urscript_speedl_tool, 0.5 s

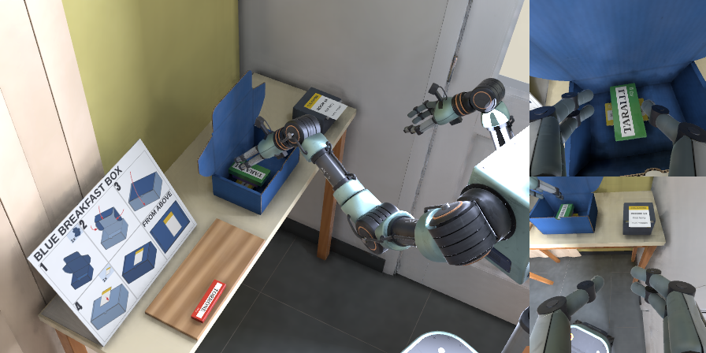R 421 1252 1345, -64 71 31, 44 0 90, 35, tips 0 -27 146, 12 25 147, -12 25 147. L -27 1327 1288, -57 75 35, 62 12 77, 64, tips 0 41 145, 12 -40 146, -12 -40 147. Base. Camera 2248, 1 74 67, 100 -1 0

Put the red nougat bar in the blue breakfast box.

speedl(in_tool([0.000, -0.001, -0.001, 0.00, 0.00, 0.00]), a=5) # right
rq_move(182) # right
set_thumb([0.000, 0.000, 0.000]) # right
set_index([0.000, 0.000, 0.000]) # right
set_middle([0.000, 0.000, 0.000]) # right
speedl(in_tool([-0.076, -0.169, -0.046, -0.42, 0.04, 0.56]), a=5) # left
rq_move(164) # left
set_thumb([0.000, -0.014, -0.001]) # left
set_index([0.000, 0.010, 0.000]) # left
set_middle([0.000, 0.010, -0.001]) # left
set_base([0.000, 0.000, 0.000])
